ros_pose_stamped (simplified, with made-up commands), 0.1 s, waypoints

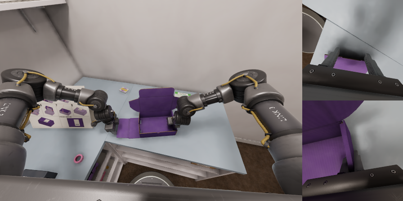R 504 -127 23, 41 5 -91, 14 -99 0, 9. L 438 264 27, 11 0 -99, 98 17 11, 70. Base. Head 3 48. Camera 127 6 663, 67 3 -74, 5 -100 0
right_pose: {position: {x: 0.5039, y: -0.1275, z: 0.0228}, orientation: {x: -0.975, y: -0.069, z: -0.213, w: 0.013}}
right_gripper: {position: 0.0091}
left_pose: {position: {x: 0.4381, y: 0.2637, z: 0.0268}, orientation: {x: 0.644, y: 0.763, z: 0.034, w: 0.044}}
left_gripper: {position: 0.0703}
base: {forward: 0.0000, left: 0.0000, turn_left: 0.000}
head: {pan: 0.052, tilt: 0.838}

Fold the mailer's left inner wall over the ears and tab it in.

right_pose: {position: {x: 0.5058, y: -0.1279, z: 0.0150}, orientation: {x: -0.969, y: -0.071, z: -0.237, w: 0.016}}
right_gripper: {position: 0.0000}
left_pose: {position: {x: 0.4384, y: 0.2587, z: 0.0468}, orientation: {x: 0.638, y: 0.756, z: -0.076, w: 0.124}}
left_gripper: {position: 0.0704}
head: {pan: 0.056, tilt: 0.838}
